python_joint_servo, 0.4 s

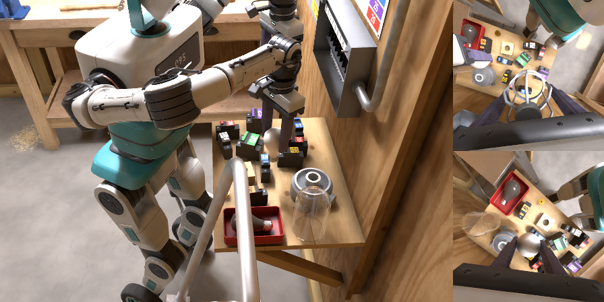R joints 117 12 -102 90 117 -85 12, 422 -4 170, -1 0 -100, -88 47 1, 58. L joints 142 42 -113 114 -50 89 -58, 351 170 253, 0 0 -100, -85 53 0, 106. Torso joints 370. Base. Camera 699 -778 902, -35 64 -69, 89 46 -2
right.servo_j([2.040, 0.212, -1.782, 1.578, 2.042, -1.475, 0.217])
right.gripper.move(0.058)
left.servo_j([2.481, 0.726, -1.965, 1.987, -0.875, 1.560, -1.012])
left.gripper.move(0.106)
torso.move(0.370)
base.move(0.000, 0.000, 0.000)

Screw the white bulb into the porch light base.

right.servo_j([1.938, 0.058, -1.786, 1.120, 1.985, -1.565, -0.236])
right.gripper.move(0.048)
left.servo_j([2.482, 0.726, -1.964, 1.987, -0.873, 1.562, -1.012])
left.gripper.move(0.094)
